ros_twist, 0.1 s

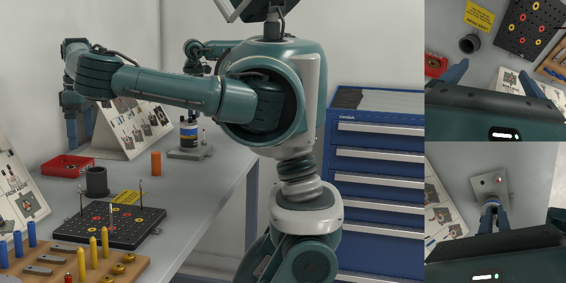R 272 -472 135, 0 -1 -100, -98 18 0, 13. L 483 21 188, 0 0 -100, 0 100 0, 110. Base. Camera 28 1324 570, 10 -95 -28, -99 -10 1

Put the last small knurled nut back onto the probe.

right_twist: {linear: {x: 0.001, y: -0.001, z: 0.000}, angular: {x: 0.04, y: 0.04, z: -1.71}}
right_gripper: {position: 0.023}
left_twist: {linear: {x: 0.000, y: 0.000, z: 0.000}, angular: {x: 0.00, y: 0.00, z: 0.00}}
left_gripper: {position: 0.110}
cmd_vel: {linear: {x: 0.000, y: 0.000}, angular: {z: 0.00}}
